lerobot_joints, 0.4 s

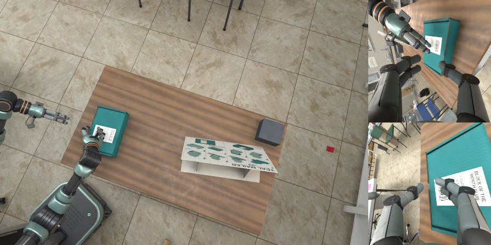R joints 36 -15 72 27 -80 83, 669 29 134, 35 65 -67, 36 -76 -55, 28, tips 0 -21 146, 12 19 147, -12 30 149. L joints 29 11 97 55 -93 -45, 611 134 212, 37 -70 -62, -28 55 -79, 35, tips 0 26 146, 12 -25 147, -12 -25 146. Torso joints 710. Base. Camera 780 -492 1327, 18 17 -97, 67 -74 -1
{"right_j1.pos": 35.7, "right_j2.pos": -14.6, "right_j3.pos": 71.7, "right_j4.pos": 26.8, "right_j5.pos": -79.6, "right_j6.pos": 83.5, "right_grip.pos": 22, "right_thumb_x.pos": 0.0, "right_thumb_y.pos": -20.5, "right_thumb_z.pos": 145.6, "right_index_x.pos": 11.5, "right_index_y.pos": 18.8, "right_index_z.pos": 146.8, "right_middle_x.pos": -11.5, "right_middle_y.pos": 30.1, "right_middle_z.pos": 148.8, "left_j1.pos": 28.8, "left_j2.pos": 10.9, "left_j3.pos": 97.3, "left_j4.pos": 55.0, "left_j5.pos": -92.6, "left_j6.pos": -45.3, "left_grip.pos": 27, "left_thumb_x.pos": 0.0, "left_thumb_y.pos": 26.5, "left_thumb_z.pos": 145.6, "left_index_x.pos": 11.5, "left_index_y.pos": -25.2, "left_index_z.pos": 146.8, "left_middle_x.pos": -11.5, "left_middle_y.pos": -25.2, "left_middle_z.pos": 146.3, "t1.pos": 709.8, "forward.pos": 0.0, "left.pos": 0.0, "turn_left.pos": 0.0}

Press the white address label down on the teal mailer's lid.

{"right_j1.pos": 37.0, "right_j2.pos": -12.0, "right_j3.pos": 84.9, "right_j4.pos": 29.1, "right_j5.pos": -92.5, "right_j6.pos": 90.0, "right_grip.pos": 32, "right_thumb_x.pos": 0.0, "right_thumb_y.pos": -28.7, "right_thumb_z.pos": 145.4, "right_index_x.pos": 11.5, "right_index_y.pos": 28.1, "right_index_z.pos": 146.8, "right_middle_x.pos": -11.5, "right_middle_y.pos": 27.9, "right_middle_z.pos": 146.5, "left_j1.pos": 28.7, "left_j2.pos": 10.9, "left_j3.pos": 97.3, "left_j4.pos": 55.0, "left_j5.pos": -92.6, "left_j6.pos": -45.3, "left_grip.pos": 28, "left_thumb_x.pos": 0.0, "left_thumb_y.pos": 26.6, "left_thumb_z.pos": 145.5, "left_index_x.pos": 11.5, "left_index_y.pos": -25.3, "left_index_z.pos": 146.8, "left_middle_x.pos": -11.5, "left_middle_y.pos": -25.4, "left_middle_z.pos": 146.2, "t1.pos": 710.1, "forward.pos": -0.1, "left.pos": -0.1, "turn_left.pos": 0.0}
